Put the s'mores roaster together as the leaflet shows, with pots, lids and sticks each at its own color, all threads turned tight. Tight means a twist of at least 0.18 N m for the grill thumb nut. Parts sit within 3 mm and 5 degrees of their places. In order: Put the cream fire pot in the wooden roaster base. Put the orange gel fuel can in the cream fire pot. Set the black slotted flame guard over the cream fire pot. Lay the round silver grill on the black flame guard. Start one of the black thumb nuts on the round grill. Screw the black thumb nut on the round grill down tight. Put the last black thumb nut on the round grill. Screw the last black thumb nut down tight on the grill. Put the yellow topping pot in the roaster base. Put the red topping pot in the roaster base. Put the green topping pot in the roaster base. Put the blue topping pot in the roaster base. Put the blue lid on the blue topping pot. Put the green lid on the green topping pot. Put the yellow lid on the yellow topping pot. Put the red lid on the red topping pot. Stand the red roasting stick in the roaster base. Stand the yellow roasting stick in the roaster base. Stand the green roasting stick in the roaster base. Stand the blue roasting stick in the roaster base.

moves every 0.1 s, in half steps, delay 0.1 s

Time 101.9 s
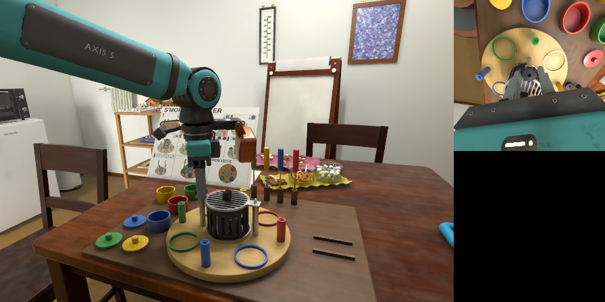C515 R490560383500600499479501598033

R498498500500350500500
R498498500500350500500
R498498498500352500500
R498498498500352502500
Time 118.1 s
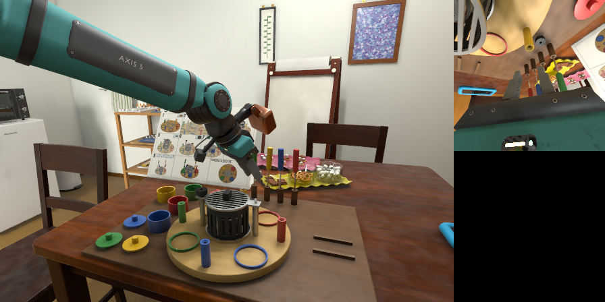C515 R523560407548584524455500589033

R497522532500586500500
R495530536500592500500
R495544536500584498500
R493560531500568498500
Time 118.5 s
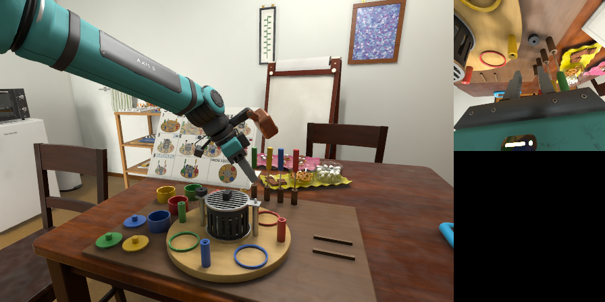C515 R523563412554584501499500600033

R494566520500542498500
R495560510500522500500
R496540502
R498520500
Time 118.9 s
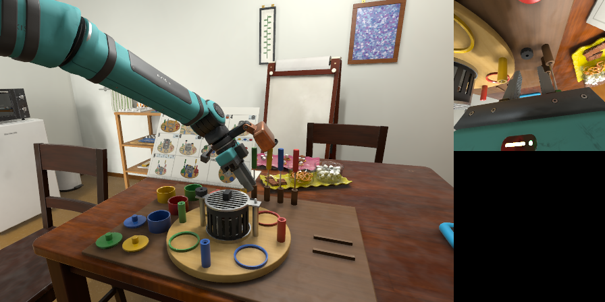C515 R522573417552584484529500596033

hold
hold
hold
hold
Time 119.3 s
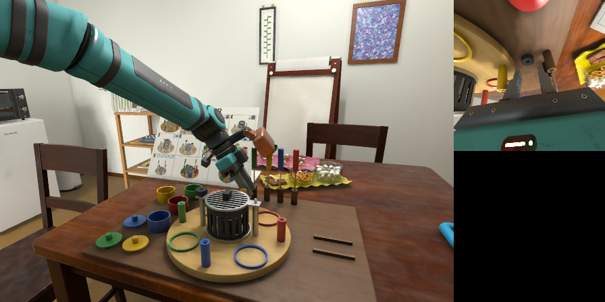C515 R522576417552584484530500595033

R498512500
R498526500
R498540500
R498550500
R500548498
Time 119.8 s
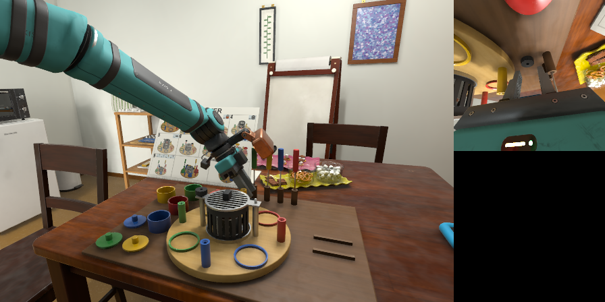C515 R522578417555582485530498595033

R500542498495500510487
hold
hold
R501526494
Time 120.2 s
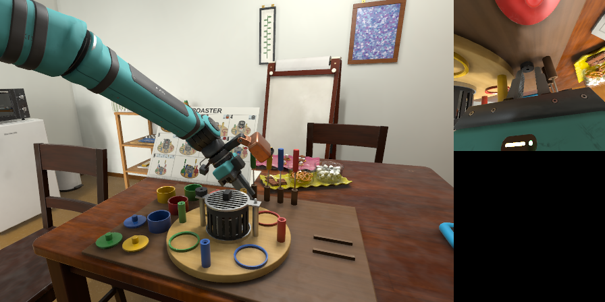C515 R521580418558580486530495595020

hold
hold
R501504494
R501482494
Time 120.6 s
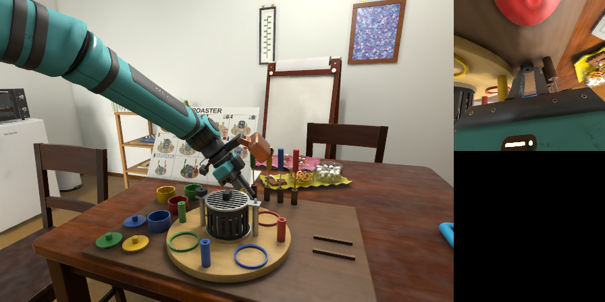C515 R521581418558580486530495595020

R498452496492498517500
R498424498494492518513
R488410503496468522500
R477410506500438526500
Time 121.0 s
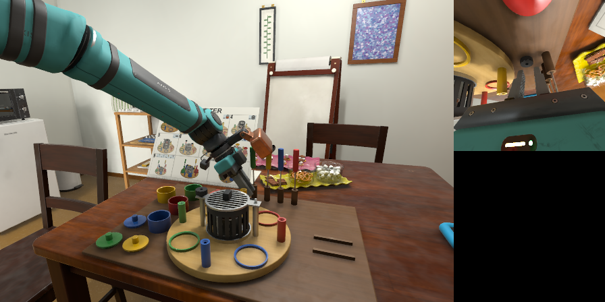C515 R522574418553583486528499596033

R471426509499416532500
R471446509499406534500
R473462510495402534500
R475474508491402531500
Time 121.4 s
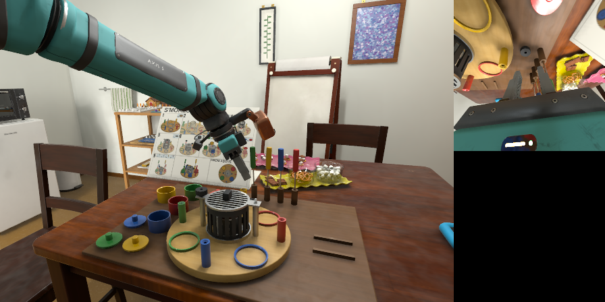C515 R518563419542590503491501600033

R478480504487400531500
R478486500481394530500
R478490498475386530500
R480492494472382525500
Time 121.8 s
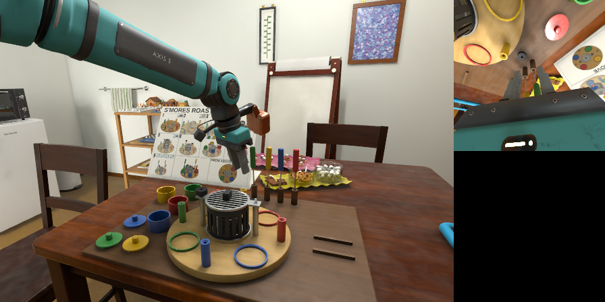C515 R514560420517598514434501575033

R484496495468378519500
R489500491467378513500
R493502491465378507500
R497506492466378501500
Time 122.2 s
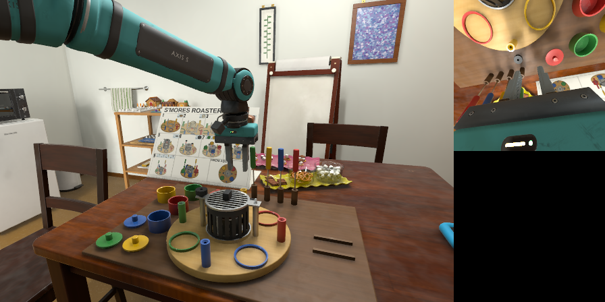C515 R512559419501600502402501517033

R501510492466378495500
R507514493469376489500
R511518495471376485500
R516526497476376482500
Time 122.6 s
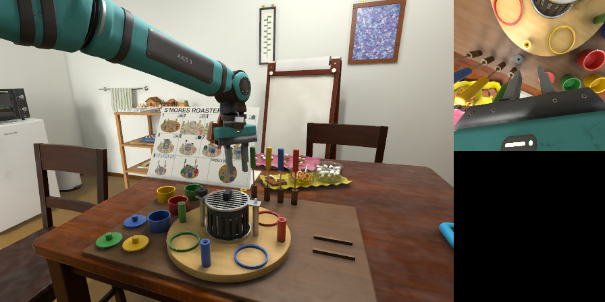C515 R512561418507599488409501459033

R522534500480378478500
R530548501486390479500
R536558499490406481500
R534560497495434486500
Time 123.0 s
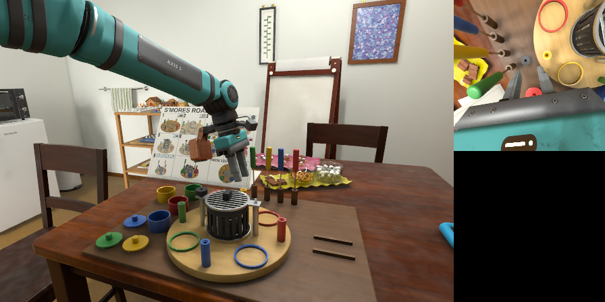C515 R516568418529595488462500408033

R529552495499462492500
R519534494
R508516497500494498500
R502506498
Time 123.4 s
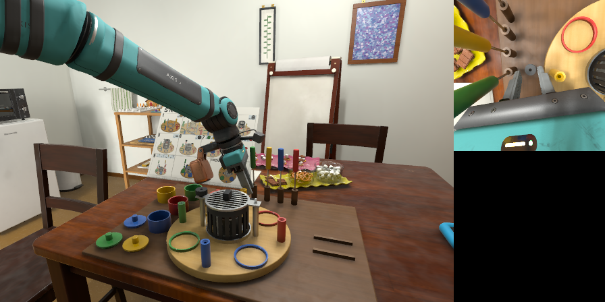C515 R521576417535593494483500401033

hold
hold
hold
R498510498
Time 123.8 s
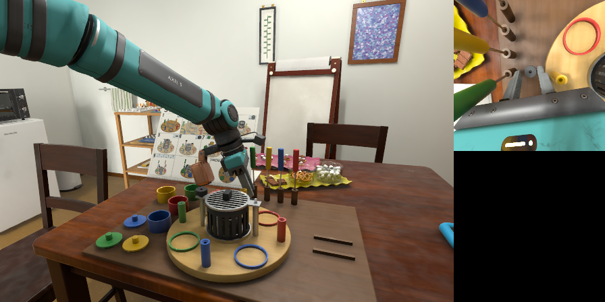C515 R521577417536593494484500401033

R498526498
R498538498
R500542498
R500530500
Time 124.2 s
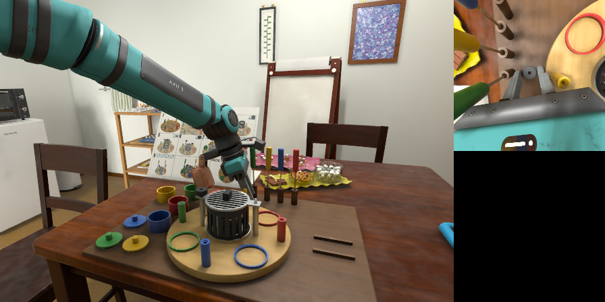C515 R521582417536593494484500401033

R498518500
hold
hold
R498498498
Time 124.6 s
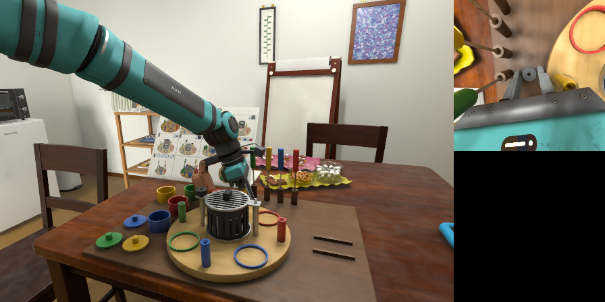C515 R521584417536593494484500401033

R498498498500500500487
hold
hold
R500496500500500500492
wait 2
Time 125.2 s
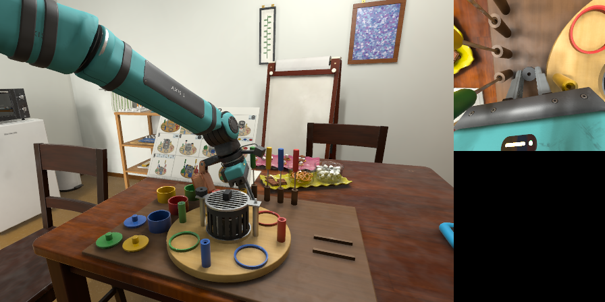C515 R521584417536593494484500401025

hold
R498480498
R496458498
R492424499
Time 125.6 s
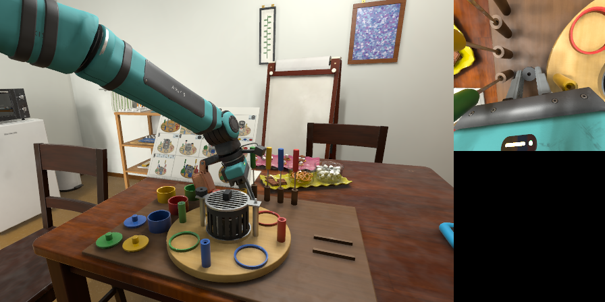C515 R522582417536593494484500401024

R488402497
R485388487500502500500
R485388468500504500500
R488400439500508500500
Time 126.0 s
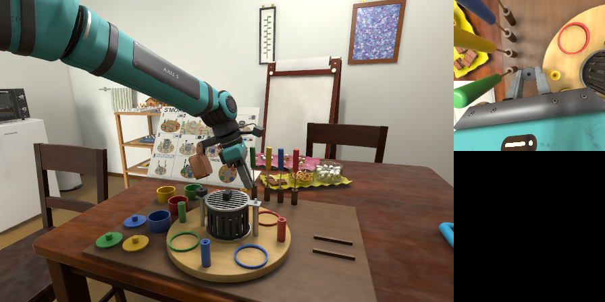C515 R520566415535593494483500401024

R492416409500510500500
R496430387500512500500
R500442373500514500500
R500458367500514500500
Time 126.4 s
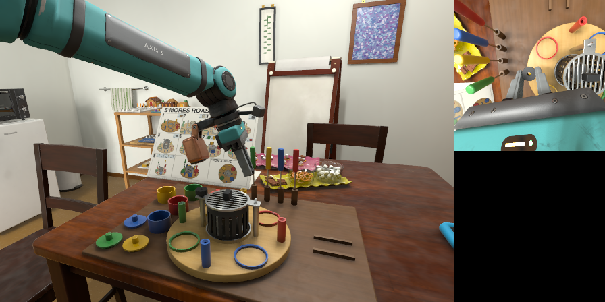C515 R519554400535593493478501403024

R502472366498516500500
R502486370498514500500
R501496382498514500500
R500508410
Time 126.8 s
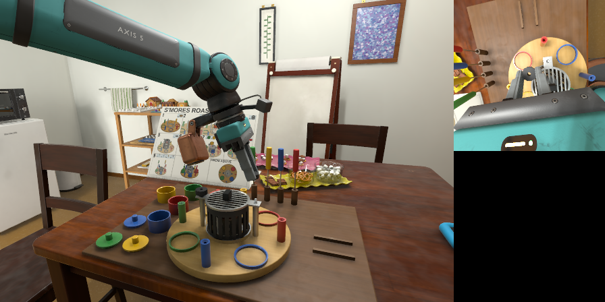C515 R519551381534593490471500404024

R499518442500508500500
R499516472
R499510488
hold
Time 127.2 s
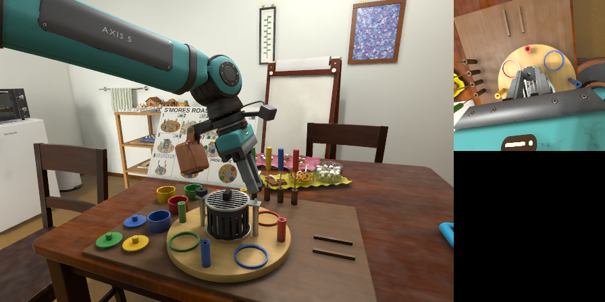C515 R520554372534594488467500406024

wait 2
R500504500
R500512500
R500518500
R498520498
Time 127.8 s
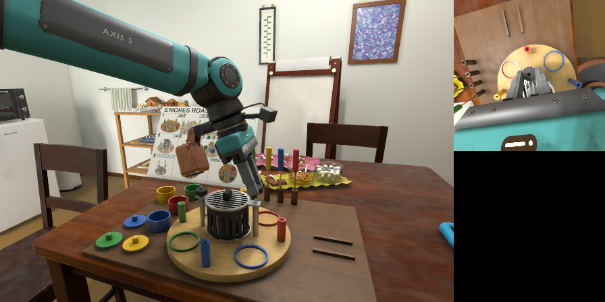C515 R520555372533594488467500406024

R498520498
R498518498
R498512500
hold
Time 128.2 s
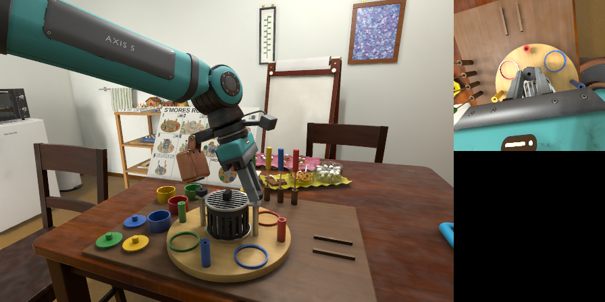C515 R520558372533594488467500406024

hold
R498500498500500500510
R498500498500500500509
hold
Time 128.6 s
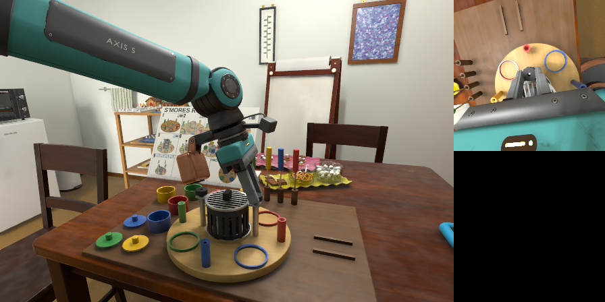C515 R520559372533594488467500406034

hold
R498496500500496500500
R498496502503482510500
R498494502504462522500
R500496502505438537500
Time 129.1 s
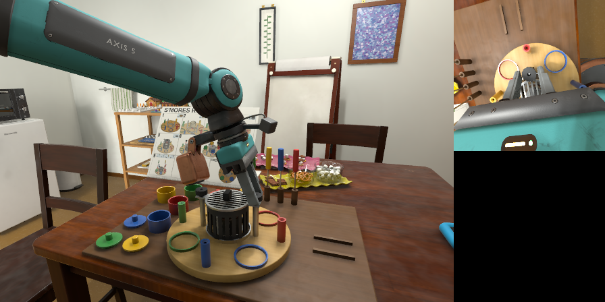C515 R520559372532594490472500404033

R500498500504422547500
R498500498502422548500
R498500498498432542486
R496500498497454528500
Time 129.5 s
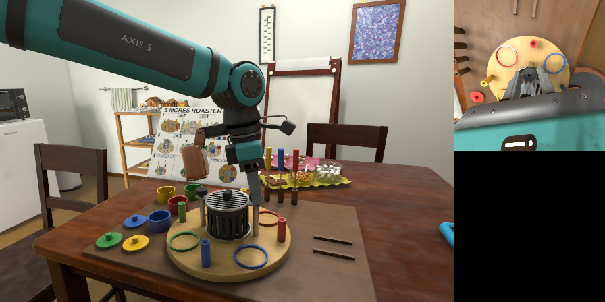C515 R520559372513599500506499400033

hold
hold
R498500498500500502500
R498500498500516500500
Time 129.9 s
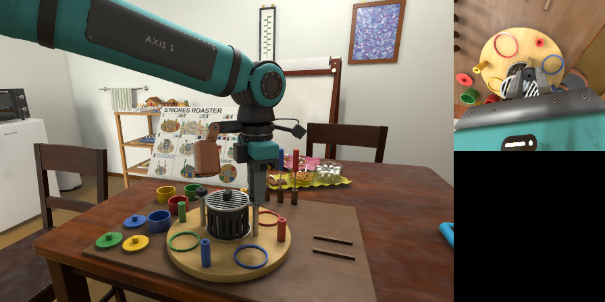C515 R520559372500600500526500403025

R498500498500540500490
R498500498500576500500
R498500498500610500500
R498500498500634500500
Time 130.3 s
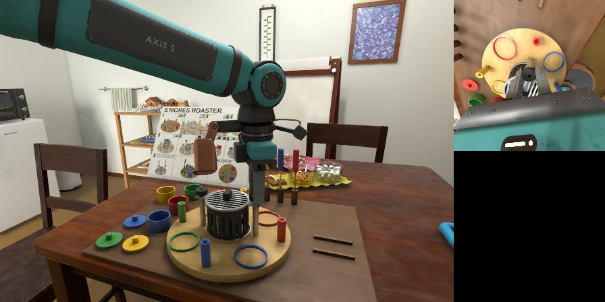C515 R520559372500600500501500400025

R498500498500644500500
R498500500500648500500
R498500500500648500500
R498500500500648500500
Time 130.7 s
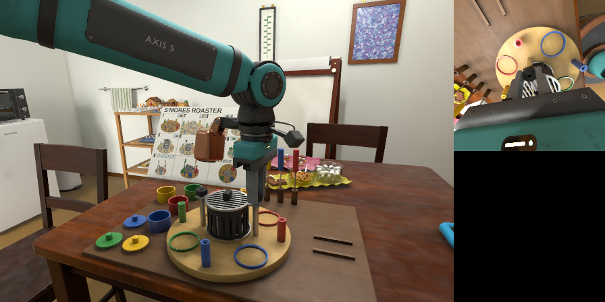C515 R520559372500600500430500428025

R498500500500648500500
R498500500500648500500
R500500500500648500500
R500500500500648500500
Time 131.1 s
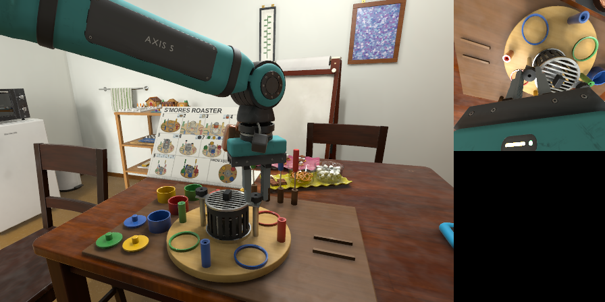C515 R519559372500600500400500502025

R500500500500650500500
R500500500500650498500
R500500500500648498500
R502500500500648498500
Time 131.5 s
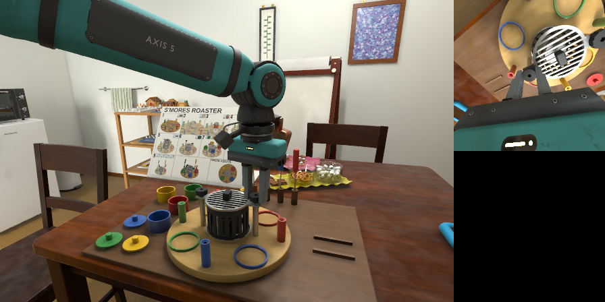C515 R519559372499600500427500568025

R502500500500648498500
R502500500500648498500
R502500498500648498500
R502500498500648498500
